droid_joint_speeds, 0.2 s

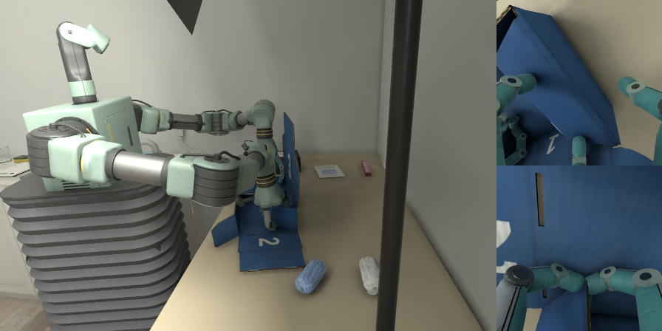R joints 79 16 -93 90 102 -99 39, 526 -33 778, 13 -1 -99, 39 92 4, 3, tips 0 -4 127, 4 10 127, -9 9 126. L joints 71 36 -65 96 -141 123 98, 518 176 860, -2 -13 -99, 8 99 -13, 99, tips 0 56 147, 53 -30 146, -48 -28 146. Torso joints 295. Base. Camera 478 -876 1273, -2 95 -32, 100 -1 -9

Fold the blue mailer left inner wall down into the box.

[0.00, 0.00, 0.00, 0.00, 0.00, 0.00, 0.01, 1.00, 0.000, 0.000, 0.000, 0.000, 0.000, 0.000, 0.000, 0.000, 0.000, 0.09, -0.06, -0.19, 0.03, -0.16, 0.08, 0.06, 0.34, 0.000, 0.000, 0.000, -0.008, 0.009, -0.002, 0.000, 0.000, 0.000, 0.000, 0.000, 0.000, 0.00]
